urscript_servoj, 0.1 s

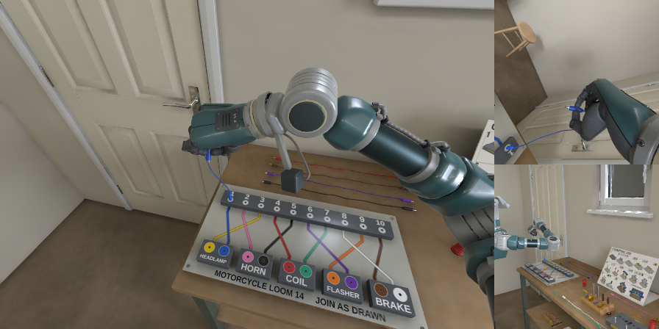R joints 81 24 -64 114 89 -53 -33, 425 174 1156, 38 43 -82, -41 87 27, 0, tips 17 35 106, 19 54 108, 6 45 63, -10 43 55, -22 42 51. Torso joints 704. Base. Camera 134 18 1430, 70 18 -69, 24 -97 0
servoj([1.4167, 0.4220, -1.1102, 1.9950, 1.5536, -0.9295, -0.5753])
rq_move(255)
set_thumb([0.017, 0.035, 0.106])
set_index([0.019, 0.054, 0.108])
set_middle([0.006, 0.045, 0.063])
set_ring([-0.010, 0.043, 0.055])
set_little([-0.022, 0.042, 0.051])
set_torso([0.704])
set_base([0.000, 0.000, 0.0000])

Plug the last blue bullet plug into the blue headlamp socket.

servoj([1.3498, 0.4450, -1.1135, 2.0285, 1.6231, -0.9064, -0.8075])
set_thumb([0.017, 0.041, 0.104])
set_index([0.020, 0.048, 0.104])
set_ring([-0.011, 0.043, 0.055])
set_little([-0.022, 0.042, 0.050])
set_torso([0.708])
set_base([0.000, 0.000, 0.0002])
